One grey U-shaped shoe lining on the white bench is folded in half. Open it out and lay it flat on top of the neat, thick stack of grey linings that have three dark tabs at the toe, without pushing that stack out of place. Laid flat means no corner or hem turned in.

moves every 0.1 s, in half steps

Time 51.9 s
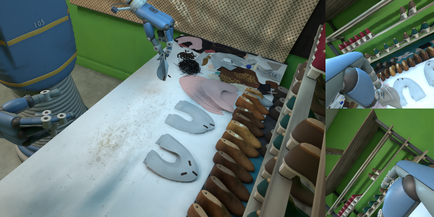C546 R435644382584498554553479418089t527494698i527647700m511570620r482564607e309567364 L518660494526595482412531536000t526429695i529404698m511428601r481432590e429512550

R520510523501498504500t500510500i500488500 L491496483500504500500
R525514529501498506500t500510500i500488500 L488496477
R528518536t500510500i500489500 L486496472500506500500
R530520540501498506500t500510500i500488500 L483498468500506500500
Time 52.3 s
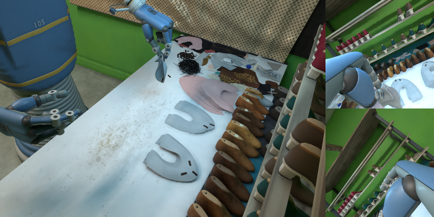C546 R439647387583500556555481418069t527507698i526633700m511570620r482564607e315568363 L516660490525595482413531538000t526430695i529404698m511428601r481432590e427513548

R533522542501498506500t500509500i500488500 L482498464498506500500
R535520541501498506500t499509500i500488500 L482498464498506500500
R535522541499498508500t500510500i501488500 L483498466498506500500
R535522541499498508500t500510500i501488500 L483496466500508500500
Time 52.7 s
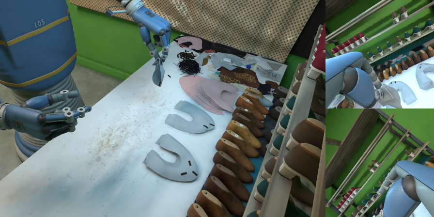C546 R446652394582502557556484419050t526519698i527618700m511570619r482564607e323570363 L513660482525595481414531541000t526430695i529404698m511428601r481432590e426513544

R535522543499496506500t500510500i501488500 L483496466
R535522541501498506500t500511500i500494500 L484496464498506500500
R535522541501498506500t500512500i500495500 L482498464498506500500
R535522541501498508500t500513500i500496500 L483498466498508500500
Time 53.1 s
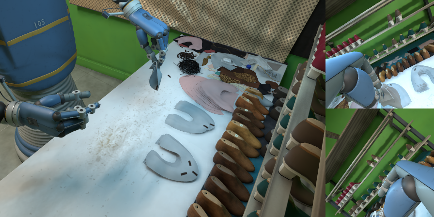C546 R453657401581505558558486420031t527532698i528608700m511570619r482564607e333573364 L510660475524595480416530544000t526430695i529404698m511428601r481432590e424514541

R535522541499498508500t500514500 L483496466
R535522541499496508500t500507499i501493499m500500499r500500499 L485496466498506500500e506510485
R535520541t500502500i500499500m500501500r500501500 L482496464498506500500e515510492
R535522541501498506500t500504499i500496499r500500499 L483498466500508500500e519510495
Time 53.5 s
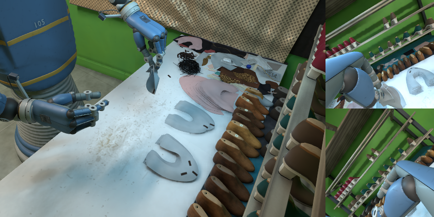C546 R459662408580508560560489421017t527543698i529602700m511570619r482565606e342575366 L507660468523595479417530547000t526429695i529404698m511428601r481432590e423515539

R535522541501498506500t501513497i502489497m500500497r500500497 L483496466e515510492
R535522541501498508500t500501500i500501500m500500501r500500501 L482496464498508500500e508512487
R535522541499498506500t499499501i499505501r500500501 L483496466e505512483
R535522541499498506500r500500502 L483498468498506500500e512512488
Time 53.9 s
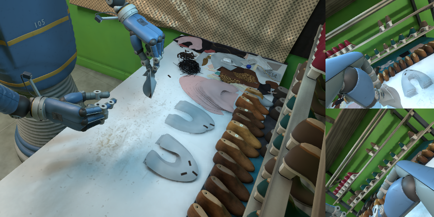C546 R465666415579510561562492422009t527549697i529598699m511570618r482565605e351577368 L504660462522595478419530550000t526429695i529404698m511428601r481432590e422516538

R535520541501498506500 L488496474498506498500e522510497
R535522541501498508500 L491496479e527510502
R535522541501498508500 L492496485498504500500e525508502
R535522541499498506500 L493498491e518508497
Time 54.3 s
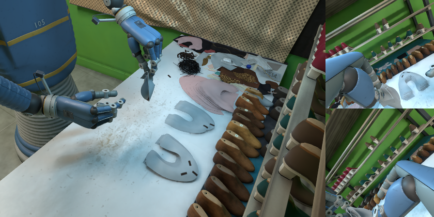C546 R472671422577512562563495423015t526546698i528603700m511570620r482565606e360579371 L502660457522595477421531552000t526429695i529404698m511428601r481432590e424516538

R535522541499498506500 L495498497e514508496
R535522541499498506500 Le514508496
R534520539501498506500 L498496502e514506496
R530518536501498506500 Le512506496
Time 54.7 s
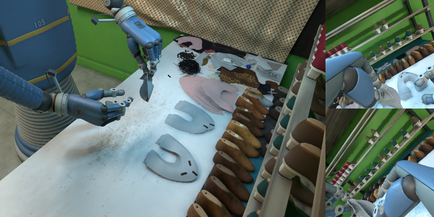C546 R479676429576515564565497424015t526546698i528604700m511570620r482565606e369582375 L501660455521595477421531553000t526429695i529404698m511428601r481432590e424516538

R525516531501498506500 Le511508494
R520512525 Le511508494
R515508520499500504500 Le511508494
R508506515
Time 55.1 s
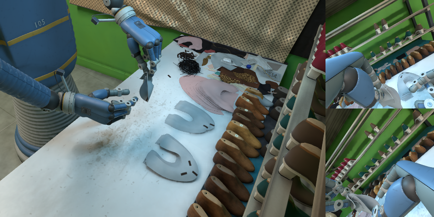C546 R484680435574516565566500425015t526546698i528604700m511570620r482565606e374584378 L501660455521595476421531553000t526429695i529404698m511428601r481432590e424516538

hold
R501498504
L498496502502500500500
Le511508494
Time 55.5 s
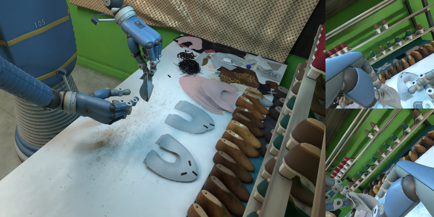C546 R485680436575517564565500424015t526546698i528604700m511570620r482565606e374584379 L501660456521595477421531553000t526429695i529404698m511428601r481432590e424516538

hold
hold
L501498504
hold
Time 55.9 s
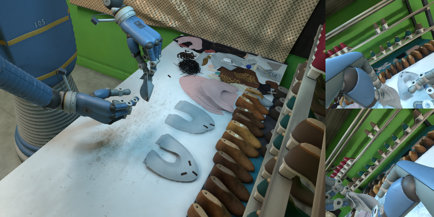C546 R485680436575517564565500424015t526546698i528604700m511570620r482565606e374584379 L501660456521595478421530553000t526429695i529404698m511428601r481432590e424516538

hold
R499496504
R499494506
hold
R499494504
